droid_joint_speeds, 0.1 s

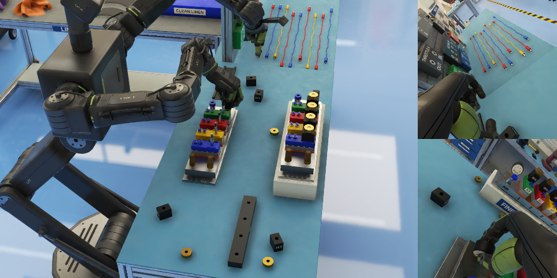R joints 97 -5 -90 93 60 -93 100, 438 139 71, -1 4 -100, 100 -4 -1, 13, tips 15 33 124, 23 60 126, 6 61 125, -10 43 56, -22 42 51. L joints 130 42 -134 90 87 -99 123, 508 389 131, 0 3 -100, -3 -100 -3, 24, tips 17 -20 106, 16 -74 107, 7 -44 74, -10 -40 66, -21 -39 60. Torso joints 335. Base. Camera 722 -1369 1122, -18 77 -62, 98 21 -3

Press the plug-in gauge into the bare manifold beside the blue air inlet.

[0.00, 0.00, 0.00, 0.00, 0.00, 0.00, 0.00, 0.89, -0.009, -0.121, 0.040, 0.010, 0.072, 0.021, 0.006, 0.062, 0.021, 0.000, 0.000, 0.000, 0.000, 0.000, 0.000, 0.00, 0.00, 0.00, 0.00, 0.00, 0.00, 0.00, 0.75, 0.000, 0.000, 0.000, 0.000, 0.000, 0.000, 0.000, 0.000, 0.000, 0.000, 0.000, 0.000, 0.000, 0.000, 0.000, 0.000, 0.000, 0.000, 0.00]
